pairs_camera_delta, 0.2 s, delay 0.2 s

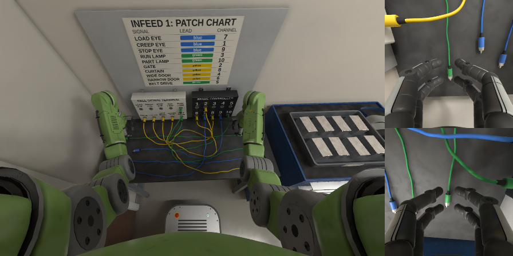R 269 13 861, -2 55 84, -17 -83 53, 19, tips 19 -17 147, 18 18 147, -18 18 147, -18 -18 147. L -370 22 836, 3 55 84, -1 84 -55, 19, tips 19 17 147, 18 -18 147, -18 -18 147, -18 18 147. Base. Head 0 57. Camera 797, 0 -54 -84

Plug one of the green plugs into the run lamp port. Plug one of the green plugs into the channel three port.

R: position x=+0 y=+6 z=+15 rotation rx=+0.2 ry=+3.6 rz=+6.2 grip=-1 thumb thumb_x=+0 thumb_y=+0 thumb_z=+0 index index_x=+0 index_y=+0 index_z=+0 middle middle_x=+0 middle_y=+1 middle_z=+1 ring ring_x=+0 ring_y=+0 ring_z=+0 | L: position x=-15 y=+20 z=+26 rotation rx=+0.4 ry=-2.7 rz=-4.8 thumb thumb_x=+0 thumb_y=+0 thumb_z=+0 index index_x=+0 index_y=+0 index_z=+0 middle middle_x=+0 middle_y=-1 middle_z=+0 ring ring_x=+0 ring_y=+1 ring_z=-1 | base forward=+0 left=+0 turn_left=+0.0
